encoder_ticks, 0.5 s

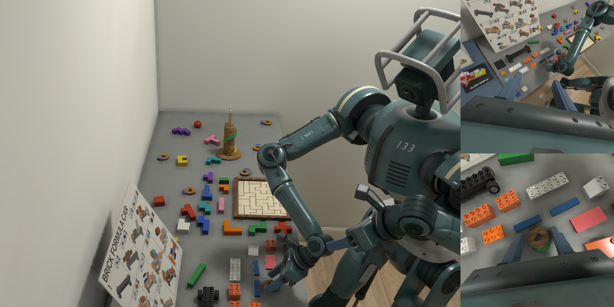R joints 69 6 -114 94 -140 96 139, 420 -46 24, 49 -37 -79, -60 -80 1, 54. L joints 83 77 -60 114 -59 73 -31, 419 235 394, 24 -66 -71, -94 -34 0, 62. Torso joints 434. Base. Camera 1034 968 1135, -36 -79 -50, -92 40 3
2836,2112,750,3118,452,3135,3625,54,2990,2925,1366,3342,1381,2878,1690,62,434,0,0,2048

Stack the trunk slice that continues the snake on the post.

2826,2107,744,3102,444,3125,3625,34,2990,2925,1366,3342,1381,2878,1690,62,434,0,0,2048
